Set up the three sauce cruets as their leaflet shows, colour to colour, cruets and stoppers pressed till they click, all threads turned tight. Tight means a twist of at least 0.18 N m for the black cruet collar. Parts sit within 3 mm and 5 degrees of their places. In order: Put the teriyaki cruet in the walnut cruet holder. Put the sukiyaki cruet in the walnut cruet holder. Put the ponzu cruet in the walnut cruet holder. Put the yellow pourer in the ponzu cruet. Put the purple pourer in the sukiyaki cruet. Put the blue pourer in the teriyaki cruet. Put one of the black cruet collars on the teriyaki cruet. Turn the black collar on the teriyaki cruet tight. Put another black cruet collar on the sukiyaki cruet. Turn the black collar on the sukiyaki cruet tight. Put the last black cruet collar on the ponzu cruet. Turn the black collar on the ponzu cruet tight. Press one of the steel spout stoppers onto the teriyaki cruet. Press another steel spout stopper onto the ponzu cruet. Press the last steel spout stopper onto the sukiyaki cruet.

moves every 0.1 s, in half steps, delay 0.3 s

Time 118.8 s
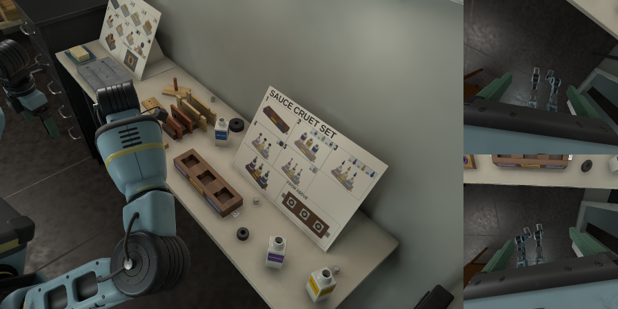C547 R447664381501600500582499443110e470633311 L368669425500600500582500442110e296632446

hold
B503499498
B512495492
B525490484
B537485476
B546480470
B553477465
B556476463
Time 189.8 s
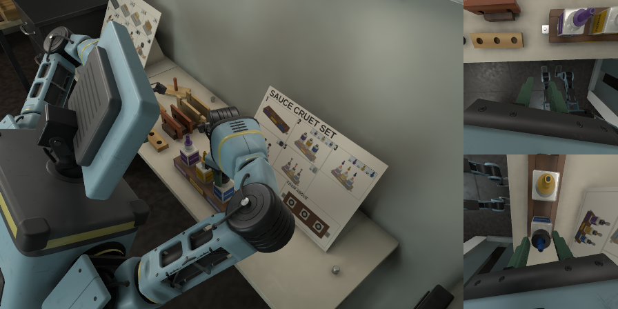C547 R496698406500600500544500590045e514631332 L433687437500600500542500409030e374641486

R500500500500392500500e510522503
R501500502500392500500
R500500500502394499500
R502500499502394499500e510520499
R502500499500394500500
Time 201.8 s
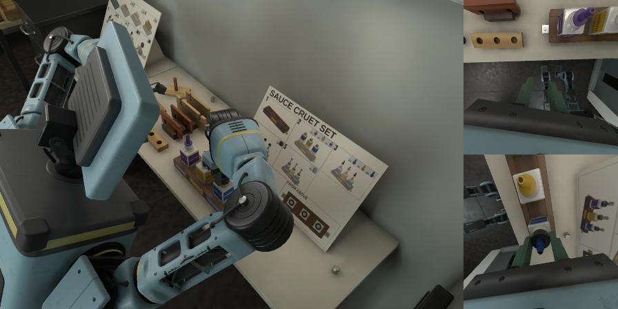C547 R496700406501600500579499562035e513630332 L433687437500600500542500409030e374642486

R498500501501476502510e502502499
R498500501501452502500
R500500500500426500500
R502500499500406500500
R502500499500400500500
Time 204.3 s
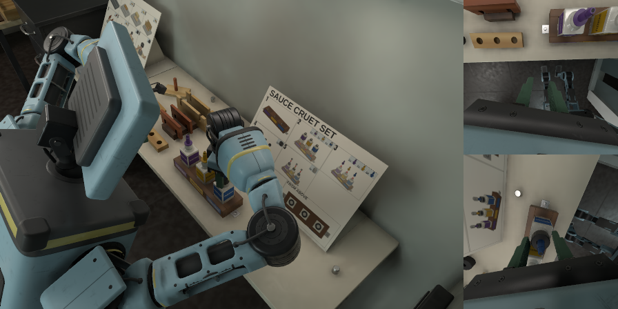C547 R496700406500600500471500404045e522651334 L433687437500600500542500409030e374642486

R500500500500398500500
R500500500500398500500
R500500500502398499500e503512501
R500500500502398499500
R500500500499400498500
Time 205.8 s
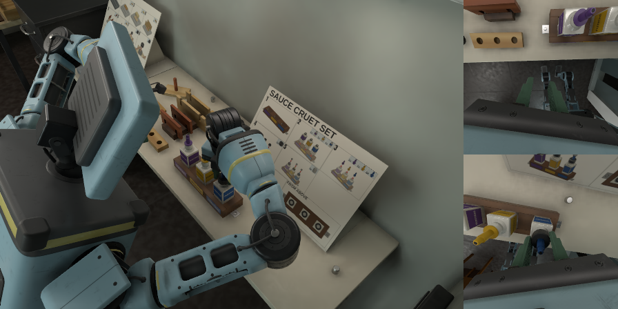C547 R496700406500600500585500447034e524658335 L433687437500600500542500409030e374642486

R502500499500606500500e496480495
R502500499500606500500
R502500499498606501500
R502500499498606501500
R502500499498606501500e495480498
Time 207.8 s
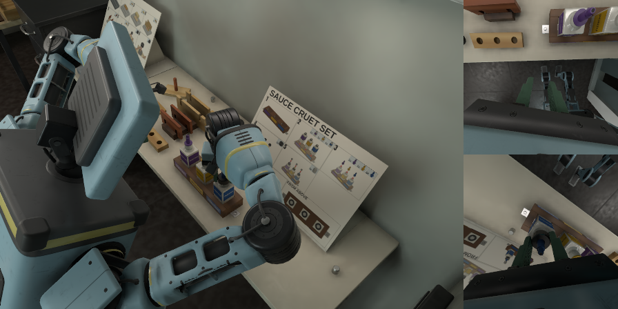C547 R496700406501600500401501510034e521645333 L433687437500600500542500409030e374642486

hold
R500500500
R500500500500502500500
hold
R500500500
hold
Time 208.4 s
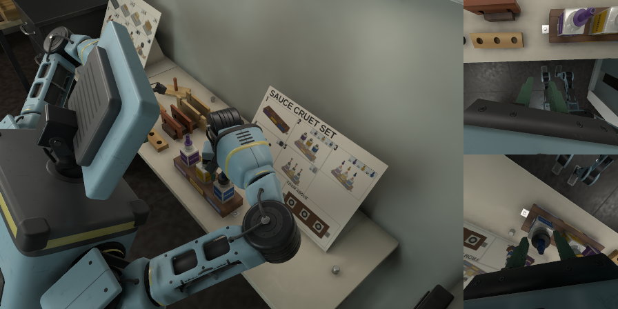C547 R496700406500600500401500511050e521646333 L433687437500600500542500409030e374642486

hold
R500474500 L492508520500490500500
R500444500e490470495 L484518544500480500500
R499416498500496500500e483458495 L474526564500472500500
R502406495500490500500e483460493 L470530578500466500523
R511434488500478500500 L468532583501462502500
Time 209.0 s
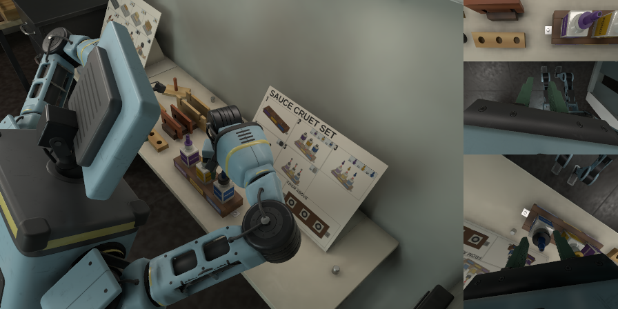C547 R496696406500600500401500512050e520645333 L432689440500600500546500411030e372642486

R516474484500466500500 L467530581501462502500
R519498483500462500500 L469532581500462500500
R519506483500462500500 L468532583500462500500
R517508483500462500500 L466534586502462499500e443528494
R517510481500462500500 L468532583502462499500
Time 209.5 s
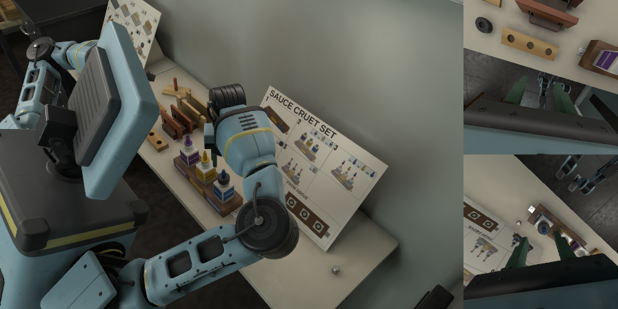C547 R499680404500600500400500493050e518638330 L424697461500600500572500431053e355652490

R519510481500462500500 L469532583502462499500
R519510481500462500500 L467534581501462502500
R517508483500462500500 L468532583501462502500
R516506484500464500500 L469532581502464499500
R517508483499464498500e505508479 L472538571502468499500
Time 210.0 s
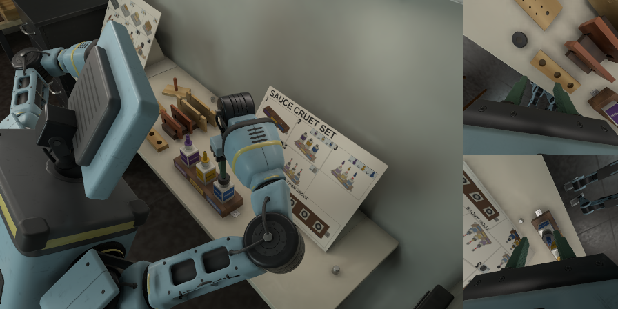C547 R504683399500600500409500458050e521642325 L416706484500600500592500461053e340661489

R519508481499462498500e505508479 L476542559500472500500
R519508481500462500500e506512481 L485538537500482500500
R517508483500464500500e506514481 L496530514
R517508483500462500500e506514481 L501520502
R517506483500462500500e506514481 L500508500
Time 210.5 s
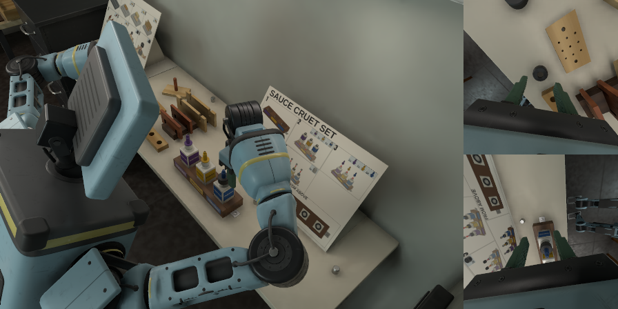C547 R508685394500600500430500429050e523646320 L408716503500600499600500491053e333667487

R517508483500462500500e505512483 L500504500
R517508483500466500500
R512506487500472500500
R509504490500480500500
R504502494500490500500
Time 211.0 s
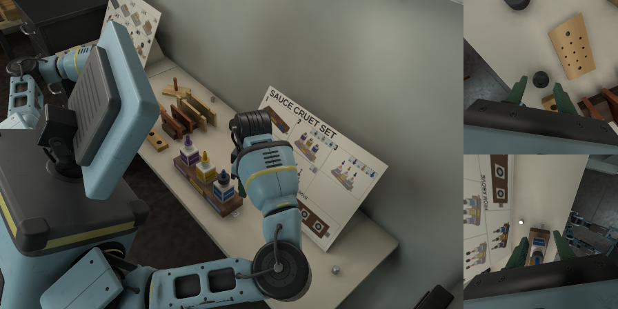C547 R513687389500600500459500409050e525650315 L408720503500600500600500491053e333668487

hold
hold
hold
L499512498
L499526498
L499530498
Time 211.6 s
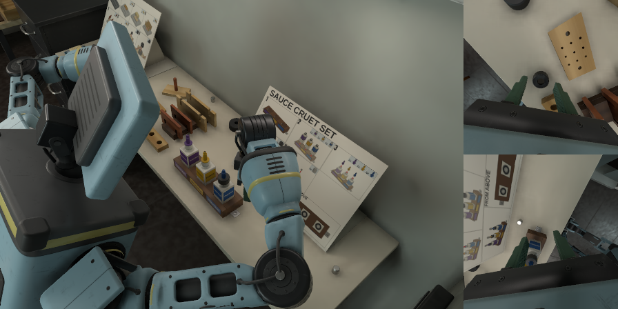C547 R515687387500600500470500405050e525651313 L408719503500600500600500491053e333668487

L499522498
L499512498
L500504500
hold
L500500500500500500469
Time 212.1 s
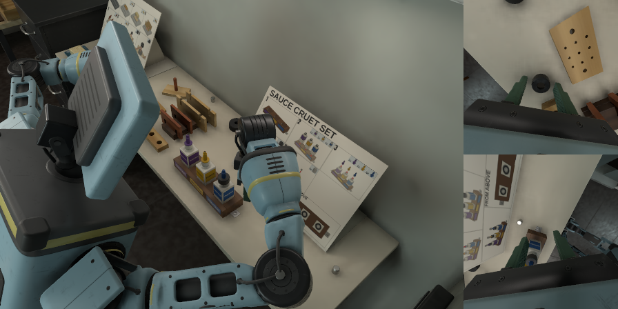C547 R515687388500600500470500405050e525651313 L408725503500600500600500491053e333669487

hold
L500500500
hold
hold
hold
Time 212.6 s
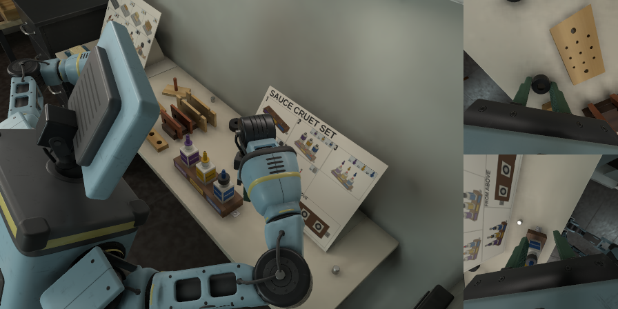C547 R514687387500600500470500405050e525651313 L408725503500600500600500491034e333669487

L500476500
L503450497e504482499
L519432483500496500500e516470503
L536428464501492502500e529472509
L551440446501488502500e544470512
L564456433500484500500
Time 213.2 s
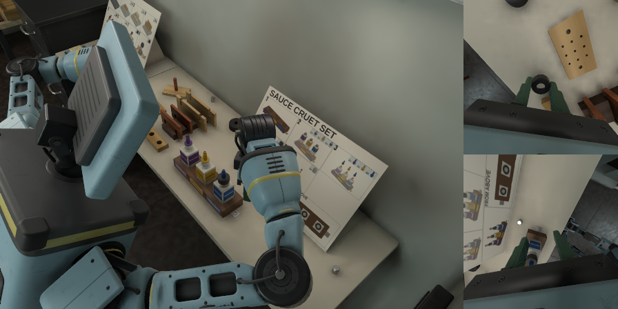C547 R514687388500600500470500405050e525651313 L409718502500600500600500492034e333668487

L568464428500482500500
L568464428500482500500
L569464430499482498500
L569464430497484499500e574460500
L566464428497484499500e576458495
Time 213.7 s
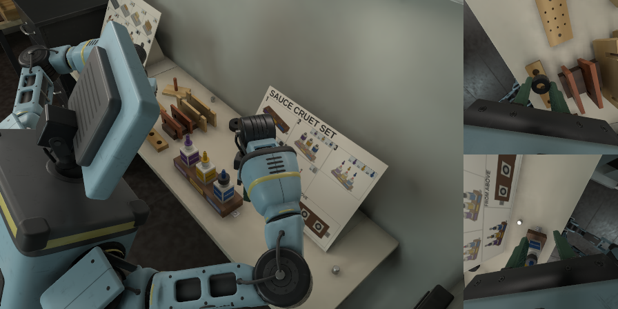C547 R514687387500600500470500405050e525651313 L424705486499600501600501505034e346659490

L566464428500484500500e579458489
L567464430500482500500
L569464430500482500500
L569464430499484498500
L566464428499484498500e577462467
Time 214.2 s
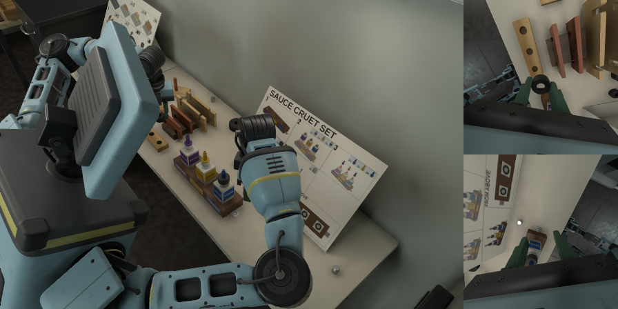C547 R514687388500600500470500405050e525651313 L442695466499600500598501521034e366649489

L568464428499482498500e579460460
L565468431500484500500e576466457
L553490446500488500500
L536514464499492498500
L516524484499496498500
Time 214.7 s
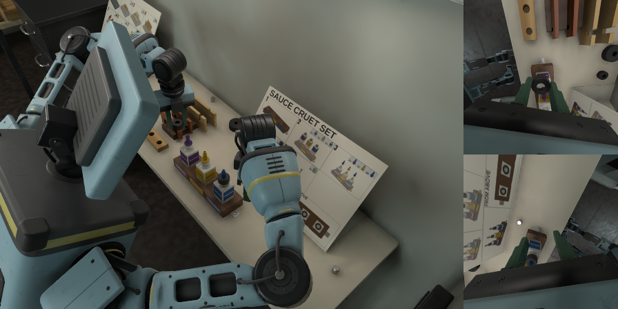C547 R514687387500600500470500405050e525651313 L460685447500600500593500537034e389639481

L503526497
L500518500
L500510500
hold
hold
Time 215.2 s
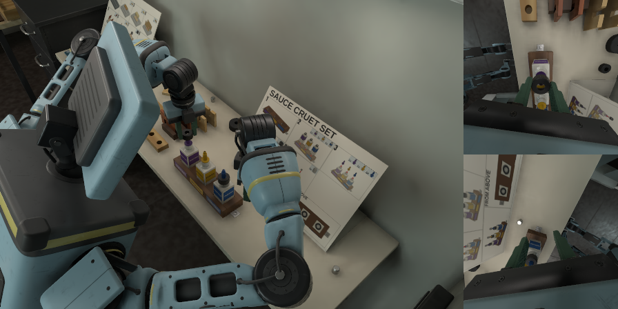C547 R514687388500600500470500405050e525651313 L466689440500600500591500542034e398638476

hold
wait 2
L500514500
L500528500
L500534500
L501528502
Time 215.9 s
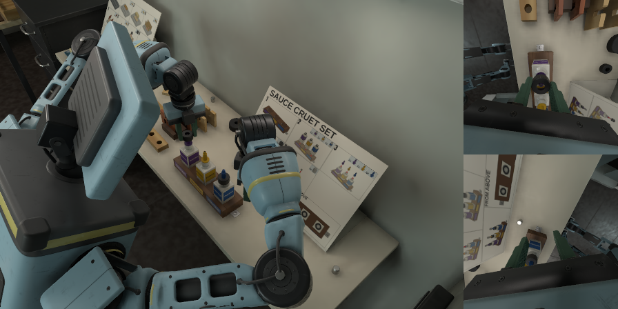C547 R514687387500600500470500405050e525651313 L466689440500600500591500542034e399638477

L498516501
hold
hold
hold
L498502501500514500500
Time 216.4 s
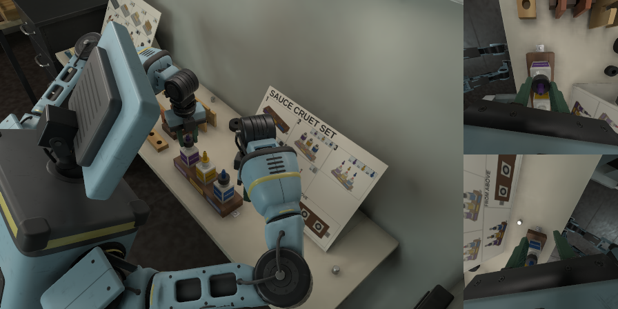C547 R515687387500600500470500405050e525651313 L467696440500600500591500541034e399642478

L498504501500534500500e501504502
L498504501500566500500
L498504501500592500500
L498504501500604500500e506522506
L498504501500606500500
L500504500500606500500e504518505
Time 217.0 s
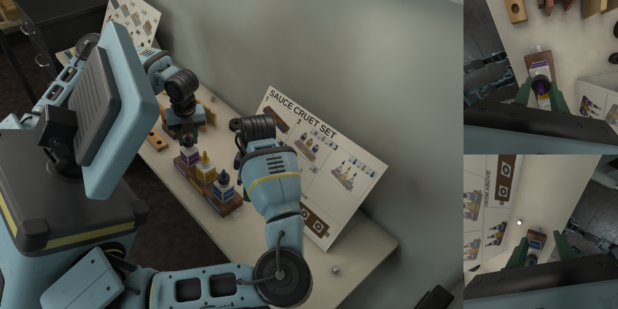C547 R515687387500600500470500405050e525651313 L467696440500600500599500517034e399643478

L500504500500606500500
L500504500500608500500
L500504500500608500500e504520505
L500504500500608500500
L500504500500606500500
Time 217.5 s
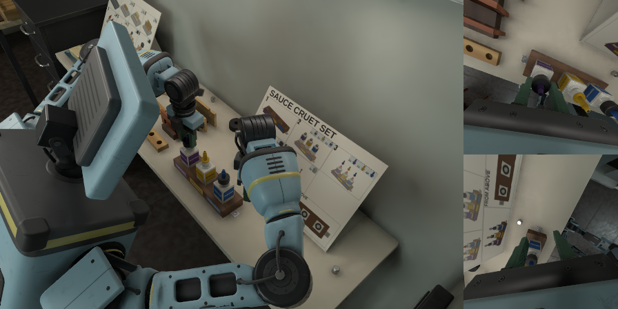C547 R514687387500600500470500405050e525651313 L466696440500600500569500428034e401648480

L500504500500606500500e503516503
L500504500501606502500
L499504498501606502500
L499504498500608500500e503518503
L499504498500608500500
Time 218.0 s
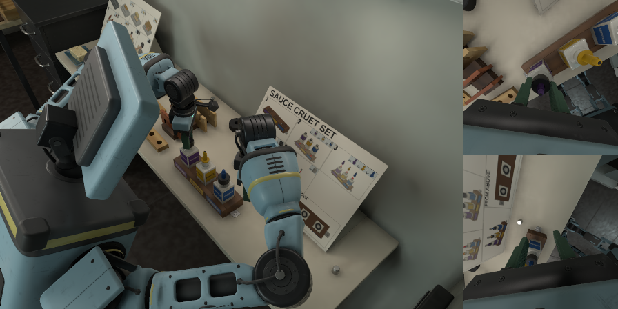C547 R514687388500600500470500405050e525651313 L466696440501600500478500402034e402653481

L499504498500608500500
L499504498500608500500e506514500
L499504498501608502500
L499504498501606502500e503512501
L499504498500606500500e497490499
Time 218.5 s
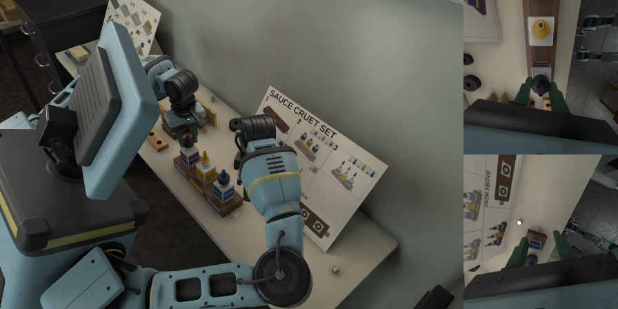C547 R515687388500600500470500405050e525651313 L466696440501600500407501464034e403658482

L499504498501608502500
L499504498501608502500e502502499
L497504499501608502500
L497504499501606502500e501508502
L497504499501606502500e499490498
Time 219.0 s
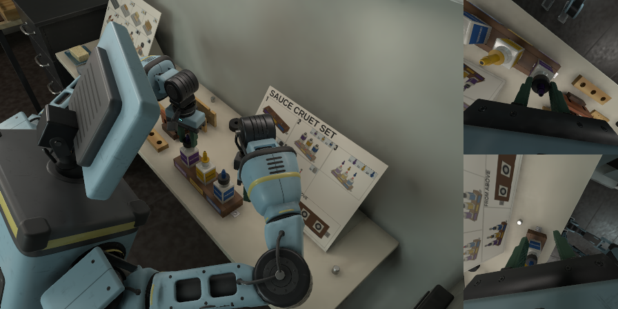C547 R514687387500600500470500405050e525652313 L467696440501600500419500558034e403658481

L497504499501604502500
L497504499501586502500e504504499
L497504499501562502500
L497504499500534500500
hold
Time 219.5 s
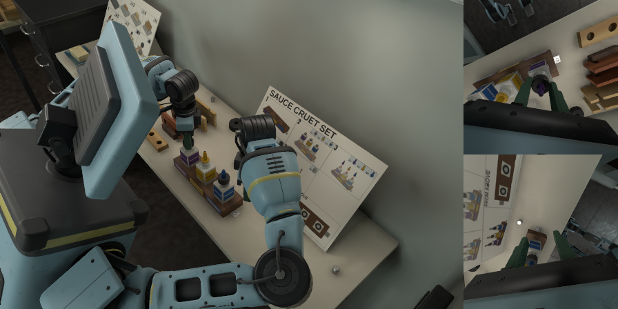C547 R514688387500600500470500405050e525651313 L467696440500600500503500600034e403658482

hold
L497504499501478502511
R500500500 L497504499501452502500
L500504500502424499500e497488499
L501500502502404499500
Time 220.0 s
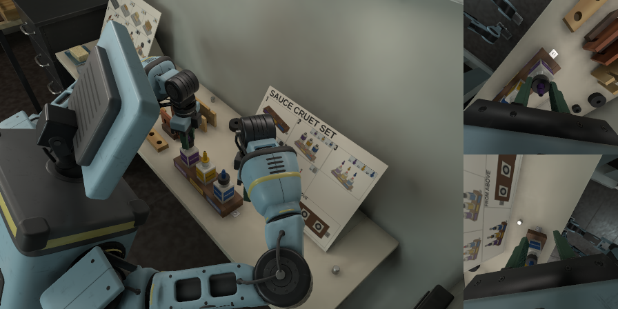C547 R515687387500600500470500405050e525651313 L467697440500600499532500595034e403659482

L500498500500394500500e495478498
L500498500500392500500
L500498500500392500500
L500500500500392500500e495482498
L500500500500394500500
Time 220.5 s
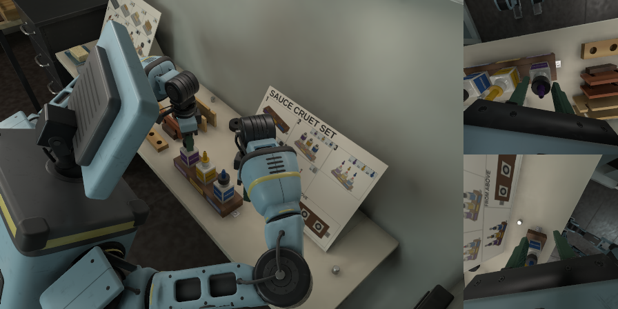C547 R515688388500600500470500405050e525651313 L466697440500600500461500592045e403656481

L500500500502392499500
L498500501500392500500e495484498
L500500500500392500500
L500500500500392500500e496480495
L500500500500392500500
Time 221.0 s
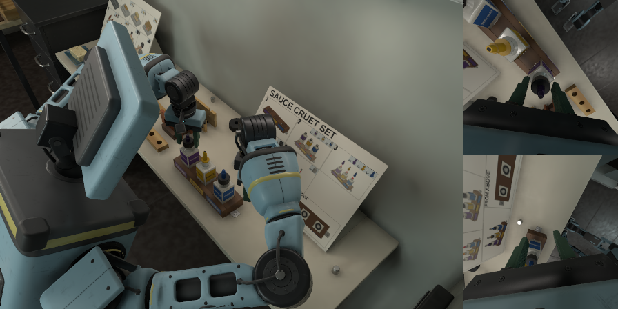C547 R515687387500600500470500405050e525651313 L466697440500600500401500515045e402652481

L500498500500392500500e494480496
L500500500500392500500
L500500500500392500500e495478493
L500500500500392500500
L500500500500392500500
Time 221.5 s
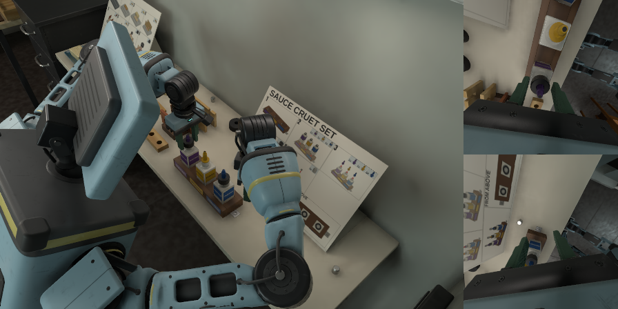C547 R515687387500600500470500405050e525651313 L466697440500600500434500425045e400647480

L500500500500392500500e493474492
L500500500500392500500
L500498500502392499500
L500500500500392500500e496476489
L500500500500392500500
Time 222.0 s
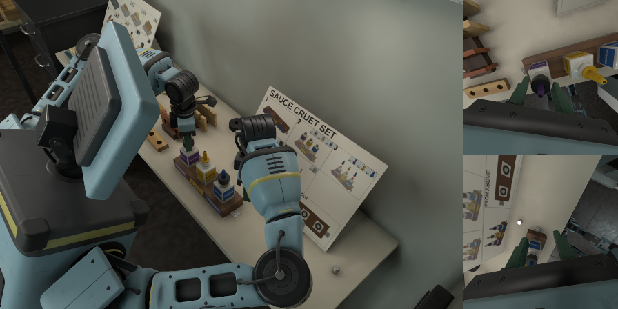C547 R515687388500600500470500405050e525651313 L466697440500600500529500404045e399641478

L500500500499392498500
L500500500499392498500e495472487
L500500500500390500500
L500498500500396500500
L500500500500416500500e499494496
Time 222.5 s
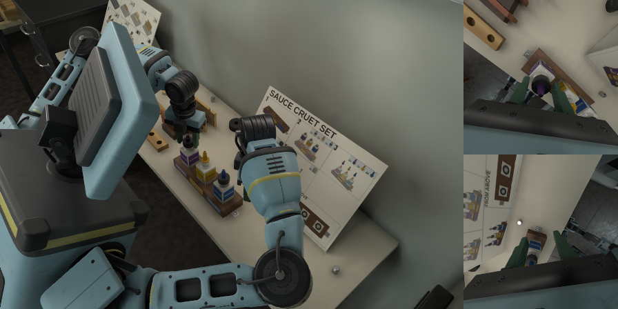C547 R515687387500600500470500405050e525651313 L466697440500600500596500473045e398635475

L501500502500442500477
L500502500500488500500
L500500500500536500500
L499500498500574500500
L499500498500598500500
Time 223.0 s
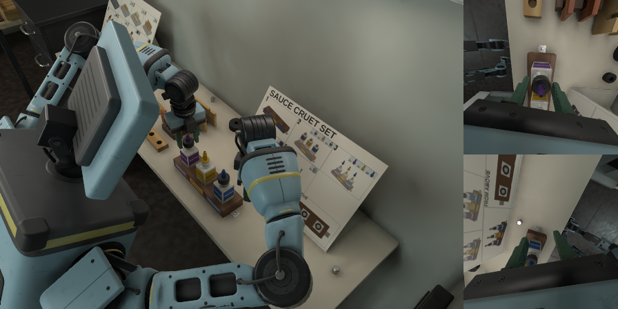C547 R515688387500600500470500405050e525651313 L466697440500600500585500553038e397631473

L499500498500610500500
L499500498500612500500e502524512
L499500498500610500500
L499500498500610500500
L497500499500610500500e503522509
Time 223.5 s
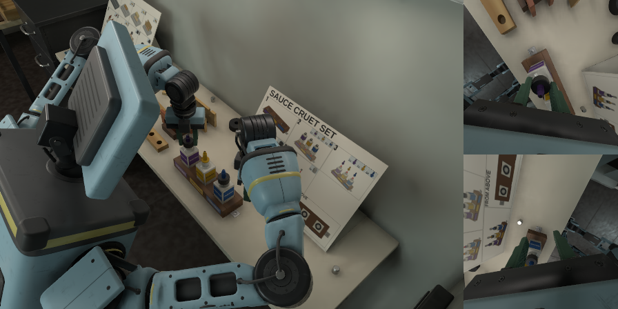C547 R515688388500600500470500405050e525651313 L466697440500600500599500489035e398637476

L497500499500612500500
L497500499501610502500
L497500499501610502500e505522507
L497500499498610501500
L497500499501610502500e504518505
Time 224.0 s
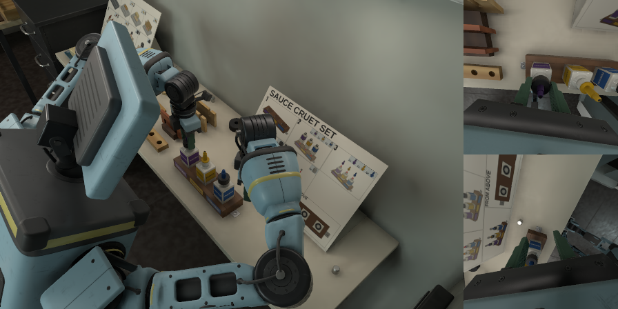C547 R515687388500600500470500405050e525651313 L467697440500600500541500409035e399643479

L497500499501612502500
L497502499501612502500e504520505
L497502499500610500500
L498502501500610500500e505516502
L498502501501612502500
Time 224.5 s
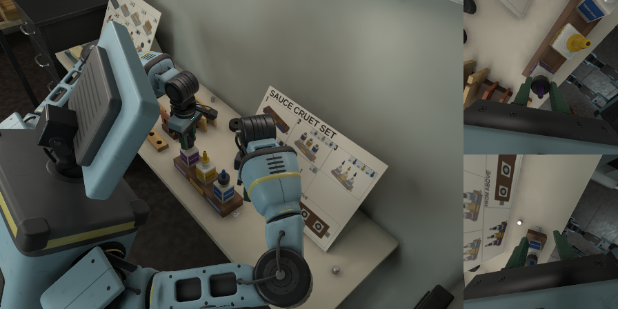C547 R515687388500600500470500405050e525651313 L467697440500600500444500417035e401649480

L498502501501610502500
L498502501500610500500e501516504
L498502501500610500500
L500502500501610502500
L500502500501610502500e504512501
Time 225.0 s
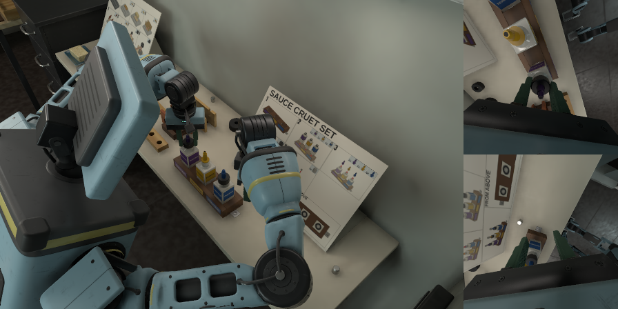C547 R515687387500600500470500405050e525651313 L467697440500600500400500506035e402654481

L500502500500610500500
L500502500500610500500
L500502500500612500500e504514501
L499502498500606500500
L499502498500586500500
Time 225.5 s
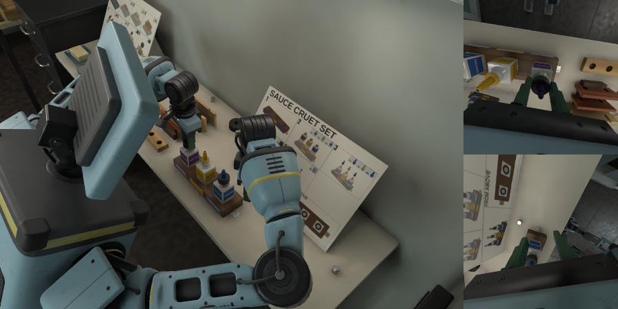C547 R515688387500600500470500405050e525651313 L466698440500600500452500588035e403658482

L499500498501562502500
L499500498500534500500
hold
hold
L499500498500478500510e498492501
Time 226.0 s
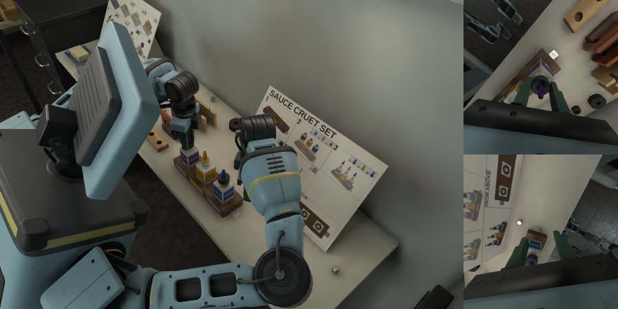C547 R515687388500600500470500405050e525651313 L466698440500600500535500594035e404662482

L499500498500452500500
L500500500500422500500
L500502500500402500500e496488499
L500500500500392500500
L500498500500390500500e494484500
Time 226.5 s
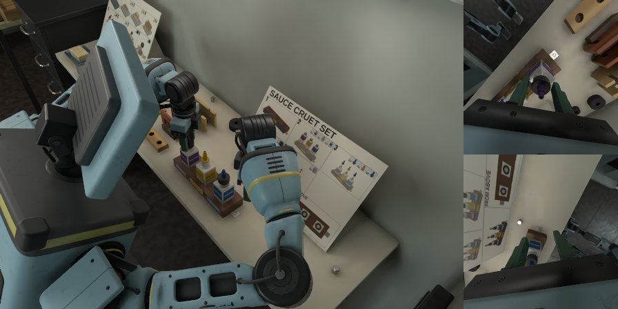C547 R515687388500600500470500405050e525651313 L466698440500600500524500597045e404661482

L500498500500388500500
L500500500500390500500e497480497
L500502500500390500500
L501498502502390499500
L500500500500392500500e499484496
